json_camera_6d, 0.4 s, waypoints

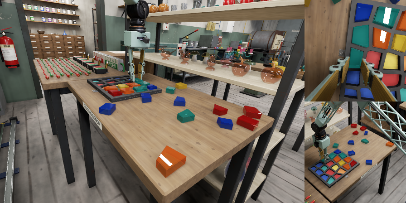R -93 -146 928, -6 92 38, -79 19 -58, 37. Camera 1073, 6 -92 -38
{"arm": {"position": [-0.093, -0.146, 0.928], "rotation": [0.604, 0.337, -0.722, -0.795, 0.187, -0.578], "gripper": 0.037}}

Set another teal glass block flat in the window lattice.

{"arm": {"position": [-0.093, -0.146, 0.928], "rotation": [0.604, 0.337, -0.722, -0.794, 0.186, -0.578], "gripper": 0.052}}
